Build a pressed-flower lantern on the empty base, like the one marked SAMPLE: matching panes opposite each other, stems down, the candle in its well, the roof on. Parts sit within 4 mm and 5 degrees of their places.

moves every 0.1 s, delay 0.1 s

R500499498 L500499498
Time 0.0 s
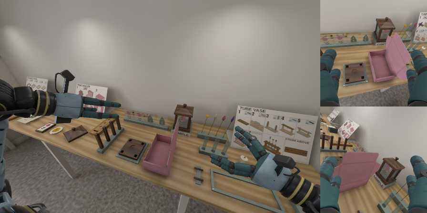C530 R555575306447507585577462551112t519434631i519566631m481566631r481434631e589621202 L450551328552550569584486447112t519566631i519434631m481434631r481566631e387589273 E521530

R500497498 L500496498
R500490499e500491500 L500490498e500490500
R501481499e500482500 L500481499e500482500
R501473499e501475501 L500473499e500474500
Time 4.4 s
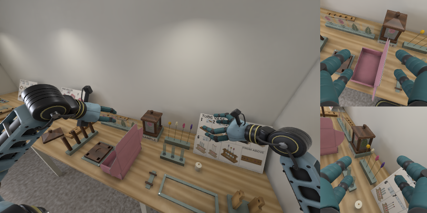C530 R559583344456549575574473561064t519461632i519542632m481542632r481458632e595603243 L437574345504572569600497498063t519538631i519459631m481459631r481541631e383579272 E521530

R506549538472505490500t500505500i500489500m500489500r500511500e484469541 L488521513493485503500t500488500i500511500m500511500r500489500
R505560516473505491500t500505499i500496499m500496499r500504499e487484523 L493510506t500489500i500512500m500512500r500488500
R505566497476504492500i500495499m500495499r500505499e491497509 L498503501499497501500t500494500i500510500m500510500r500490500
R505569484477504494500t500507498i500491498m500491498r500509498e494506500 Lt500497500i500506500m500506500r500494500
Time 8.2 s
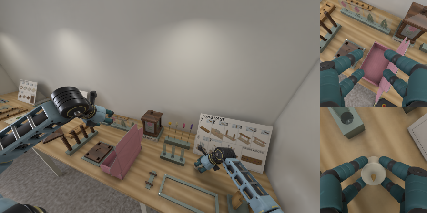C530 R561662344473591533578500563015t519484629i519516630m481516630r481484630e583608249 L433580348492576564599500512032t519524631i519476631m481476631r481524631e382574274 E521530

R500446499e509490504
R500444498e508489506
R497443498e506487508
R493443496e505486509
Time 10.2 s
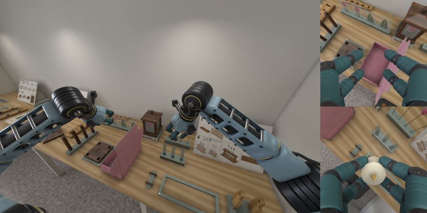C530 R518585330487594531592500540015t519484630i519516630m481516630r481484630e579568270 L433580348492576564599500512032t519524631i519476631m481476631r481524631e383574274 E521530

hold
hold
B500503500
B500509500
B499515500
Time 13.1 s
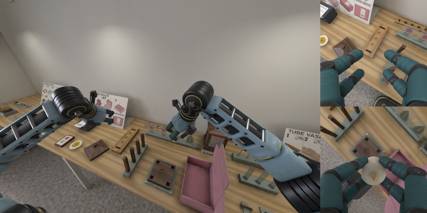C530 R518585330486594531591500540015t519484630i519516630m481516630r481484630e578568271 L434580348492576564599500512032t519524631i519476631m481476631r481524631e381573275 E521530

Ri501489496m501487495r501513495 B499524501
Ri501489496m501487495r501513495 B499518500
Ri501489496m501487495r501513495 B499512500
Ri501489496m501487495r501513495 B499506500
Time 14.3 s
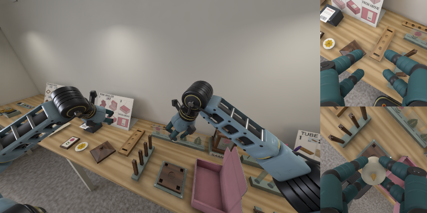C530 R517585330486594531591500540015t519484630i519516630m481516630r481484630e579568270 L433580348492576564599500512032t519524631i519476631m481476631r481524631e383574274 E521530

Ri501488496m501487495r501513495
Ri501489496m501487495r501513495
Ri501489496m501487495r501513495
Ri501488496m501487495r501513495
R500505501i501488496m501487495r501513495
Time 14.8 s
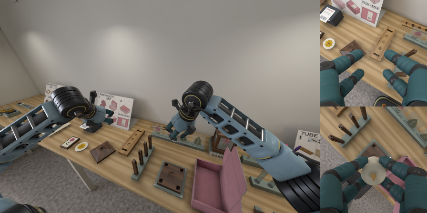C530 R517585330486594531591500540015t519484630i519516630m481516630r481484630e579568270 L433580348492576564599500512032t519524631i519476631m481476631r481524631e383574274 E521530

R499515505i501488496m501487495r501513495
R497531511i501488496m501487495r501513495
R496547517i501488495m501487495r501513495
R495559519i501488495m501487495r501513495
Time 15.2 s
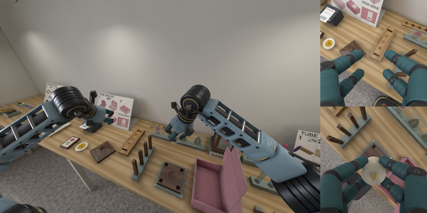C530 R517591332486594531591500540015t519484630i519516630m481516630r481484630e578570271 L433580348492576564599500512032t519524631i519476631m481476631r481524631e383574274 E521530

R495567518i501488495m501487495r501513495
R496568514i501489496m501487495r501513495
R498567508i502489496m501487495r501513495e493531493
R500563502i502489496m502487495r501513495
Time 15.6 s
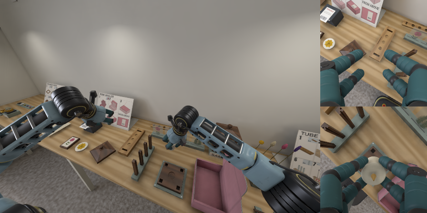C530 R515617340487594530592500540015t519484630i519516630m481516630r481484630e575581269 L433580348492576564599500512032t519524631i519476631m481476631r481524631e383574274 E521530

R502560497i502489496m502487495r502513495
R503556492501501500500i502488496m502487495r502513495
R505554488i502488495m502487495r502513495
R506552484i502488495m502487495r502513495
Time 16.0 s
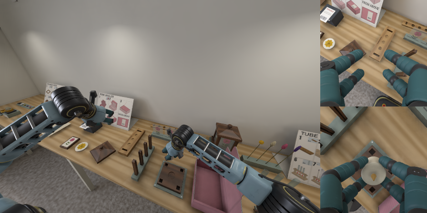C530 R515636340487594530592500540015t519484630i519516630m481516630r481484630e574589266 L433580348492576564599500512032t519524631i519476631m481476631r481524631e383574274 E521530

R507550481i502488495m502487495r502513495
R506543480i502489496m502487495r502513495
R506533483i502489496m502487495r502513495
R504520488i502489496m502487495r502513495
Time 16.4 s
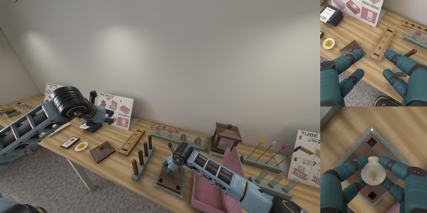C530 R517656333487594531592500540015t519484630i519516630m481516630r481484630e578598260 L433580348492576564599500512032t519524631i519476631m481476631r481524631e383574274 E521530

Ri502488495m502487495r502513495
R501502498i502488495m502487495r502513495
Ri502488495m502487495r502513495
Ri502489496m502487495r502513495
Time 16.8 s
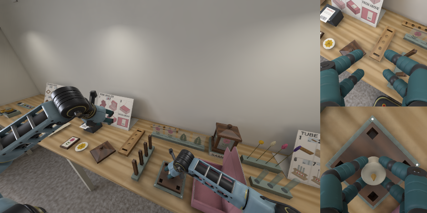C530 R518660331487594531592500540015t519484630i519516630m481516630r481484630e578599259 L433580348492576564599500512032t519524631i519476631m481476631r481524631e383574274 E521530

Ri502489496m502487495r502513495
R500500499499500499500i502488496m502487495r502513495
R498502500497500497500i502488495m502487495r502513495
R498504500497500496500i502488495m502487495r502513495
R498506500498500497500i502488495m502487495r502513495
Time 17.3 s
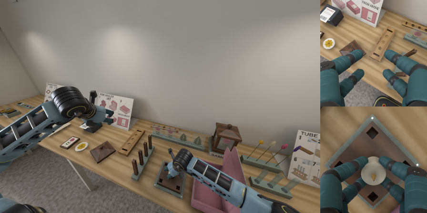C530 R517661332489595529592499540015t519484630i519516630m481516630r481484630e577598260 L433580348492576564599500512032t519524631i519476631m481476631r481524631e382574274 E521530

R500507499i502488495m502487495r502513495
R501507498i502488496m502487495r502513495
R501505498i502488496m502487495r502513495
Ri502489496m502487495r502513495
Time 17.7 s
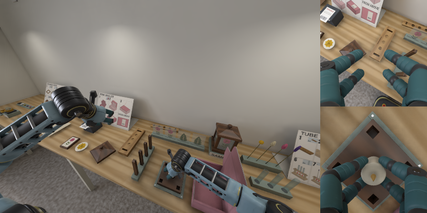C530 R517663332491596528592497540015t519484630i519515630m481516630r481484630e574599261 L433580348492576564599500512032t519524631i519476631m481476631r481524631e383574275 E521530

Ri502489496m502487495r502513495
Ri502489496m502487495r502513495
Ri502489496m502487495r502513495
Ri502489496m502487495r502513495
R501501499i502489496m502487495r502513495
R501497499i502489496m502487495r502513495
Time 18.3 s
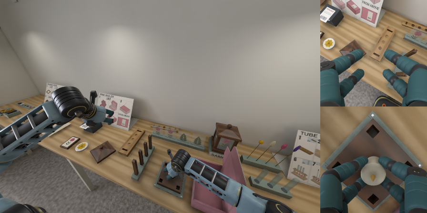C530 R517663332491596528592497540015t519484630i519515630m481516630r481484630e574599262 L433580348492576564599500512032t519524631i519476631m481476631r481524631e383574275 E521530

R501494499i502489496m502488495r502514495
R500491499i502489496m502488495r502514494
R500491498i502489496m502487495r502514495
R501494498i502489496m502487495r502514495
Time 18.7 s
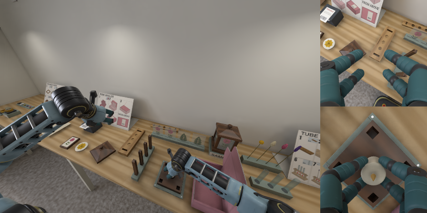C530 R517661331491596528592497540015t519484630i519515630m481516630r481484630e575598261 L433580348492576564599500512032t519524631i519476631m481476631r481524631e383574274 E521530

Ri502489495m502487495r502514494
Ri502489495m502488495r502514494
Ri502489496m502488495r502514494
Ri502489496m502487495r502514494
R500500499497500500500i502489496m502487495r502514495
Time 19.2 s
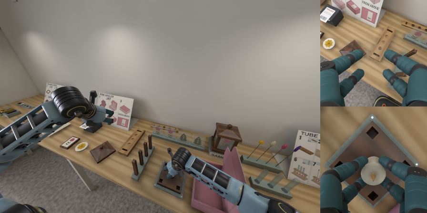C530 R517660332491596528592498540015t519484630i519516630m481516630r481484630e575598261 L433580348492576564599500512032t519524631i519476631m481476631r481524631e383574274 E521530

R500501500491500499500i502489496m502487495r502513495
R500503500490500498500i502489496m502487495r502514495
R500505499493500499500i502489496m502487495r502514494
R500506499497500499500i502489496m502487495r502514494
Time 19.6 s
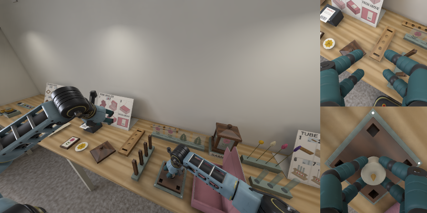C530 R517662332492598518592500540015t519484630i519516630m481516630r481484630e571596264 L433580348492576564599500512032t519524631i519476631m481476631r481524631e383574274 E521530

R501507498i502489496m502487495r502514494
R501506498i502489496m502487495r502514495
Ri502489496m502487495r502514495
Ri502489496m502487495r502514495
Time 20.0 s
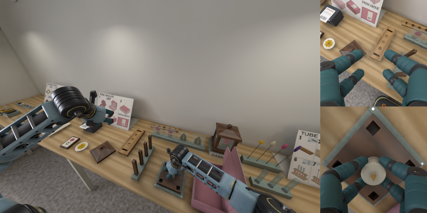C530 R517664332492598517592500540015t519484630i519516630m481516630r481484630e569597264 L433580348492576564599500512032t519524631i519476631m481476631r481524631e383574274 E521530

R500500499i502489496m502487495r502514494
Ri502489496m502487495r502514494
Ri502489496m502488495r502513495
Rt500503499i501495498m501494498r501506498
Rt500499500i500501500m500501500r500499500
Rt500497500i500502500m500502500r500498500
Rt500496500i500504500m500504500r500496500
Rt500494500i500507500m500506500r500494500
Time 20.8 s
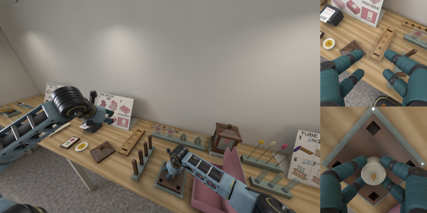C530 R517664332492598517592500540021t519481630i519518630m481519630r481481630e569597264 L433580348492576564599500512032t519524631i519476631m481476631r481524631e383574274 E521530

Rt500493501i500508501m500507501r500493501
Rt500496501i500505501m500505501
Rt500497501
R501493499t500497500i500503500m500504500r500496500e500501499 L502505499501502500500
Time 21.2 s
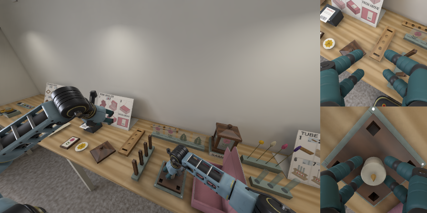C530 R517664332492598517592500540033t519475631i519525631m481525631r481475631e569597264 L433580348492576564599500512032t519524631i519476631m481476631r481524631e383574274 E521530

R501482499i500503500 L505514500503504500500
R501468499 L508527501506509500500
R500456499t500499500 L512539502510515500500
R500446498500503501500 L514550503513521500500
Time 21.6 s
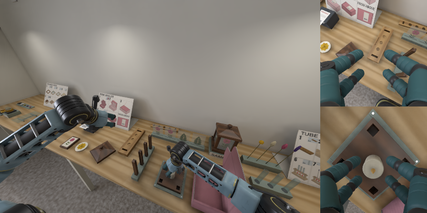C530 R517654332492598517592500540039t519473631i519527631m481528631r481472631e572594264 L436589349499572569600500501032t519524631i519476631m481476631r481524631e383583268 E521530

R501439498501507501500t500501500i500499500m500499500r500501500 L516557504516525499500
R507434496503511501500t500504500i500495500m500495500r500505500 L516559503516525498500e513538438
R517432493504514501500e519481502 L515557502515523497500e511523447
R529435490504515501500t500504500i500495500m500495500r500505500e526483497 L519550508511519497500
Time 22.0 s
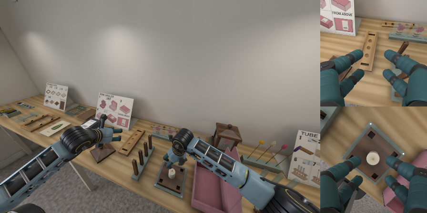C530 R519631331493597522596500529033t519475631i519524631m481525631r481475631e578587266 L442609352523558578596500472032t519524631i519476631m481476631r481524631e387598249 E521530

R539439487504516501500t500504500i500496500m500495500r500505500e531485493 L527540517506515498500
R543448486503515501500i500495499m500495499r500505499 L534528525498509500500
R541457487502514500500t500512497i500481494m500482494r500519494 L537518528490504503500
R539464487502512500500t500504499i500493498m500493498r500507498 L536510528485500506500
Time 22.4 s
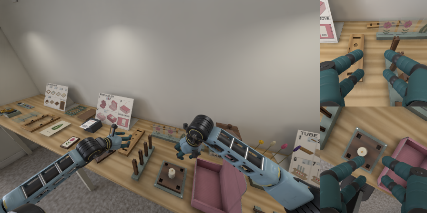C530 R533611327496596528599501511018t519482630i519516630m481516630r481484630e590582262 L454621360534558574591499459032t519524631i519476631m481476631r481524631e387597260 E521530

R538470487502511500500t500510497i500486495m500485495r500515495e526485487 L532505527483498508500e512475576
R540475485502510500500t500495502i500509503m500509503r500491503e530483483 L528503527484497508500
R542478485502509499500 L528502528485498507500
R548481483503511499500 L535503530484498506500
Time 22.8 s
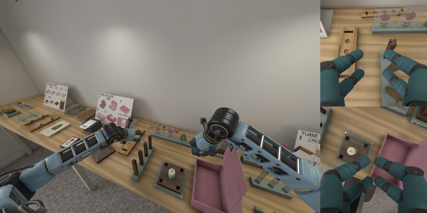C530 R547602322500595532600501498016t519483630i519515630m481515630r481485630e600577256 L465625369525575561592500462032t519524631i519476631m481476631r481524631e396595283 E521530

R557483481504515499500 L543503535482499507500
R566487478504518499500 L545506534483499507500
R571492476504518499500 L539510527486499506500
R572496475504518499500 L525516517491499504500
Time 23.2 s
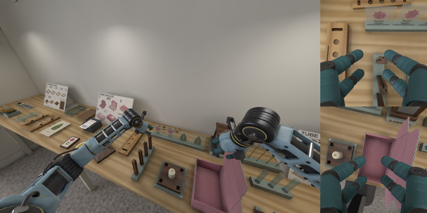C530 R566597316507593536598500481022t519481631i519519631m481520631r481480631e609575246 L478628380519587546593499462032t519524631i519476631m481476631r481524631e414599298 E521530

R571499475504517499500i500501500 L512521508
R570500475504517498500 L503524502499500501500
R570502476504516497500 L499524500
R568503477503516497500 L499518499
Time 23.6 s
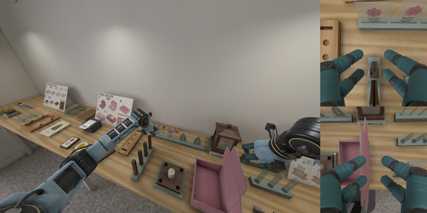C530 R595597306517591539591501459023t519481631i519520631m481520631r481480631e621573222 L483637383516590540593500463032t519524631i519476631m481476631r481524631e425599303 E521530

R565503479503515497500 L499509500
R555502482503512498500
R540501485502509498500 L499500499
R524500490501506499500
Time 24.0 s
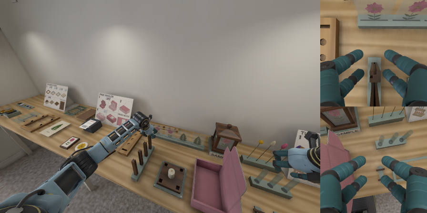C530 R616598299525589539583501445023t519481631i519520631m481520631r481480631e623570207 L483639384516590541593500463032t519524631i519476631m481476631r481524631e425600303 E521530

R511499495
R503499498500501499500
hold
hold
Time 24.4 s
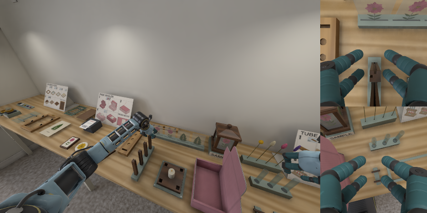C530 R619598298527588538582500443023t519481631i519520631m481520631r481480631e623569205 L483639384516590541593500463032t519524631i519476631m481476631r481524631e425600303 E521530

hold
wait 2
R498500500 L498500499
hold
hold
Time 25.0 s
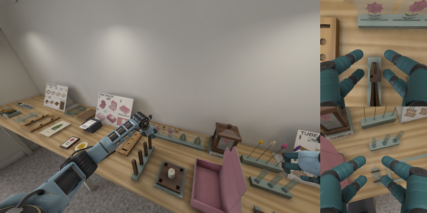C530 R619598298527588538582500443023t519481631i519520631m481520631r481480631e623569206 L483639384516590541593500463032t519524631i519476631m481476631r481524631e425600303 E521530

hold
L501499499
L502499498t500494500i500505500m500505500r500495500
Lt500495500i500504500m500504500r500496500
Lt500492498i500512497m500512497r500488497
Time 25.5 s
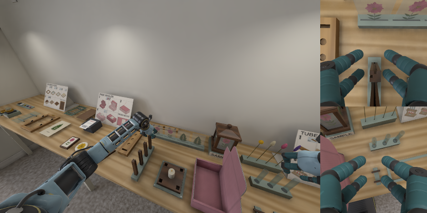C530 R619598298527588538582500443023t519481631i519520631m481520631r481480631e623569206 L483639383516590541593500463029t519523631i519477631m481477631r481523631e425600303 E521530

Lt500496500i500503500m500503500r500497500
Lt500496501i500503501m500503501r500497501
Lt500497501i500501502m500497502r500503502
Lt500497500i500503501m500497501r500503501
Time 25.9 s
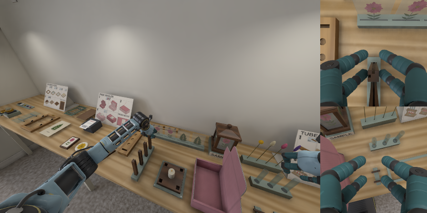C530 R619598298527588538582500443023t519481631i519520631m481520631r481480631e623569206 L483639383516590541593500463015t519515631i519484631m481483631r481517631e425600303 E521530

Lt500494497i500508497m500508497r500492497
Lt500485493i500522489m500524489r500476489
Lt500501500i500501500m500504500r500496500
Lt500499500i500504499m500509497r500491497
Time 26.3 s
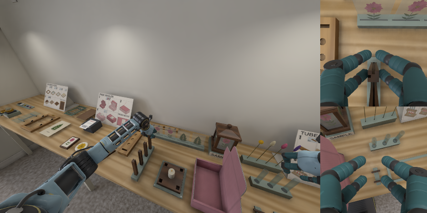C530 R619598298527588538582500443023t519481631i519520631m481520631r481480631e623569206 L483639383516590541593500463000t519506628i519494627m481486630r481514630e425600303 E521530

Lt500503502i500497502m500502499r500498499
L499498499t500495498i500507497m500512495r500488495
L499490499t500490495i500515492m500521490r500479490
L500479498t500491496i500513493m500519491r500481491
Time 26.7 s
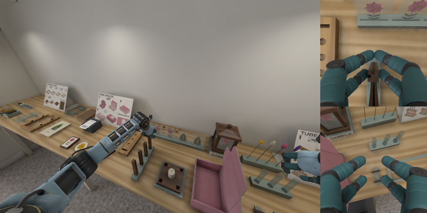C530 R619598298527588538582500443023t519481631i519520631m481520631r481480631e623569206 L483639383516590541593500463000t519507629i519495628m481485630r481515630e425600303 E521530

L501469495t500498499i500503498m500510496r500490496e502494504
L504465488t500505502i500495502m500502500r500498500
L510474471i500495502
L516486454t500503501
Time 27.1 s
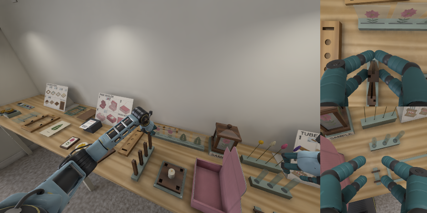C530 R619598298527588538582500443023t519481631i519520631m481520631r481480631e623569206 L485628379516590541593500463002t519510630i519492629m481484631r481516631e424599303 E521530

L521495440t500497499i500503499m500509497r500491497
R499499498 L523499434t500492497i500511495m500515494r500485494
L525501431t500491496i500513494m500516492r500484492
L525501431t500495498i500508496m500515494r500485494e498507494
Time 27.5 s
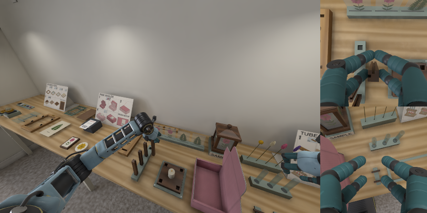C530 R619598298527588538582500443023t519481631i519520631m481520631r481480631e623569206 L493626357516589542593501463000t519507629i519495628m481486630r481514630e420603299 E521530

L525501430t500506503i500492504m500502501r500498501e499498501
L525500430i500491503e501490509
L525500430t500505502m500503501r500497501e506485515
L527501433i500496501m500504499r500496499e516484520
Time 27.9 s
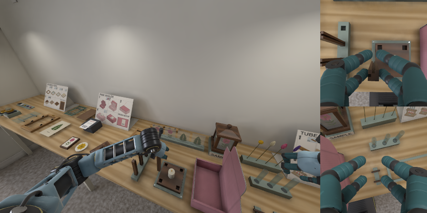C530 R619598298527588538582500443023t519481631i519520631m481520631r481480631e623569206 L500626335516589542593501463007t519512631i519489630m481484632r481516632e420602299 E521530

L536501445i500499501m500505499r500495499e533484524
L546501461e547483526
L548503483m500506498r500494498e549481523
L543507500e540480518
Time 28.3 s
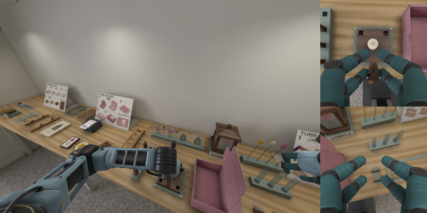C530 R619598298527588538582500443023t519481631i519520631m481520631r481480631e623569206 L516627317515590542593501463010t519513631i519487631m481485632r481515632e435594309 E521530

L528512507499500499500m500507498r500493498e524488509
L514515505m500507498r500493498e509496503
L504512501m500507497r500492497e502502499
Lm500508497
